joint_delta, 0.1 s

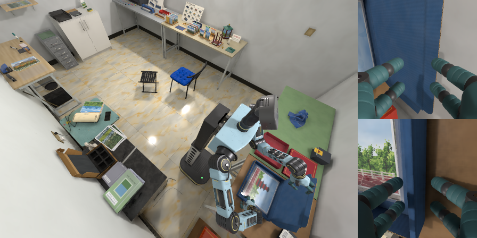R joints 64 43 -104 82 -84 43 -60, 453 -159 33, -1 38 -93, 2 -93 -38, 34, tips 18 -25 131, 19 25 131, -19 25 131, -19 -25 131. L joints 32 -8 -31 111 -15 -102 -153, 554 45 365, 72 1 -70, 70 1 72, 34, tips 19 25 131, 19 -25 131, -19 -25 131, -19 25 131. Torso joints 829. Base. Camera -18 -513 1224, -31 41 -86, 75 66 4

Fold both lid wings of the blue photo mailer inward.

R490489497481504489490499i500500500m500501500r500500500 L499500499501500501501501t500500500i500500500m500500500r500500500 B500500500
